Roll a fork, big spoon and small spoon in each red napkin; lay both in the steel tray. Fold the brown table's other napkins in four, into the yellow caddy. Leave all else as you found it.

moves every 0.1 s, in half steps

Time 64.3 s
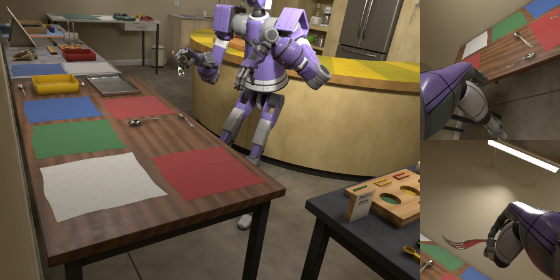C523 R465578640441546434469411466000t518540607i519553608m506544565r490543557e507612748 L541585603500600499567500574096t515512623i521394624m504394625r487393622e625574627

B554513473
B558514471
B558514470
B553513472
B544510477
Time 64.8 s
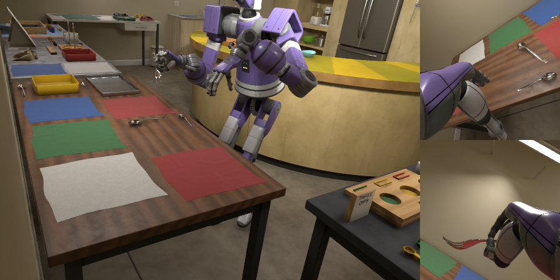C523 R443578622434547441465412469000t518540607i519553608m506544565r490543557e497612727 L514586578500600500574500567096t515512623i521394624m504394625r487393622e600574593

B532507484
B518504491
B506502497
B500502499
B500505499
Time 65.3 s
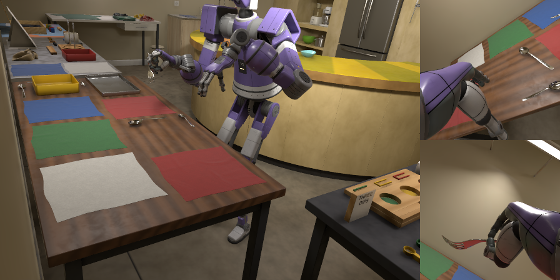C523 R438578620433546442464411470000t518540607i519553608m506544565r490543557e493612720 L508585574500600500576500565096t515512623i521394624m504394625r487393622e592574583

B501508499
B503511498
B505514497
B505517496
B505519496
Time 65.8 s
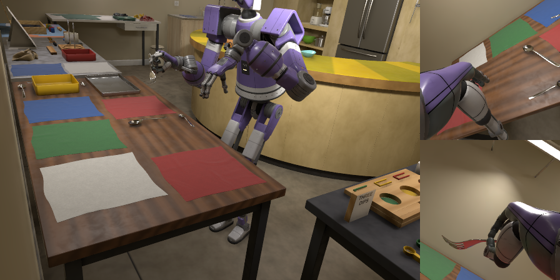C523 R441578615432547443464411470000t518540607i519553608m506544565r490543557e497612715 L511585568500600500577500564096t515512623i521394624m504394625r487393622e595574578

R501500498 B506521496
B507523496
B508526495
B508528494
B508531493
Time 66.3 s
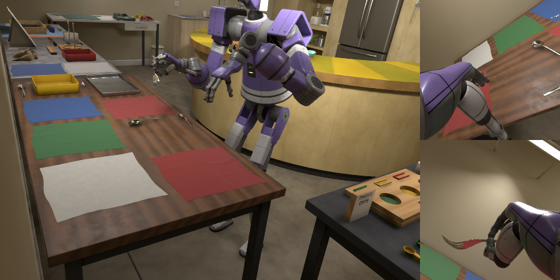C523 R447578604431547444464411471000t518540607i519553608m506544565r490543557e504612704 L515585556500600500578500563096t515512623i521394624m504394625r487393622e599574565

B509532493
B510534493
B510535493
B510536493
B510538493
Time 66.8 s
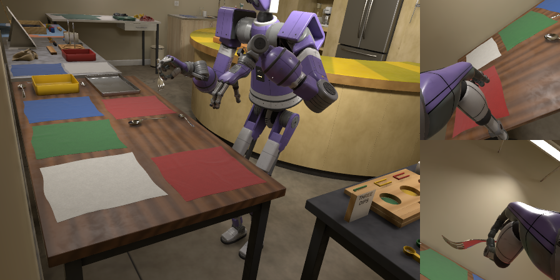C523 R454578590430547446463411472000t518540607i519553608m506544565r490543557e514612689 L521585540500600500580500561096t515512623i521394624m504394625r487393622e605574547

B511539492
B511539492
B511539492
B511540492
B511540492
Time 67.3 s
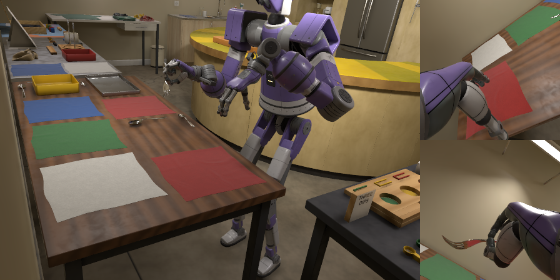C523 R462578574428547448462411473000t518540607i519553608m506544565r490543557e524612671 L528585522500600500581500558096t515512623i521394624m504394625r487393622e611574526

B511539492
B511539492
B511539492
B511538493
B510537493
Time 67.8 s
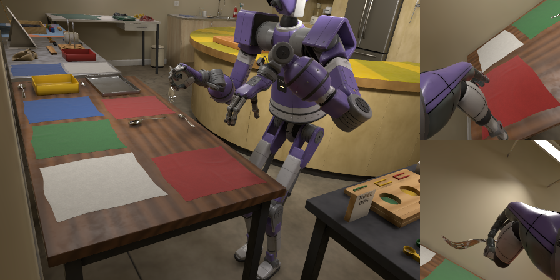C523 R469578557427546451461411474000t518540607i519553608m506544565r490543557e534612653 L533585503500600500583500556096t515512623i521394624m504394625r487393622e617574506

Rt501504498i501496497 B510536493
B510534493
B509533493
B508531493
B508529494
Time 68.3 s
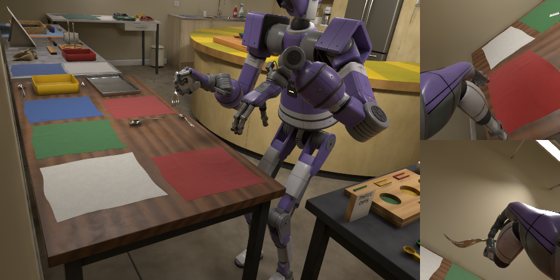C523 R475578543425547453461411475000t518539607i519553608m506544565r490543557e543612637 L538585488500600500584500554096t515512623i521394624m504394625r487393622e622574487

B508527495
B507525495
B506522495
B505519496
B505517497
